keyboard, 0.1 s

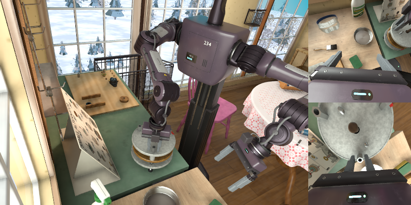R 72 681 639, 0 100 1, 100 0 -9, 29. L 303 577 456, -56 83 -8, -13 0 99, 110. Base. Camera 836, 6 57 82, 99 -11 0

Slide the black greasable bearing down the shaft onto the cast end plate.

R> r3
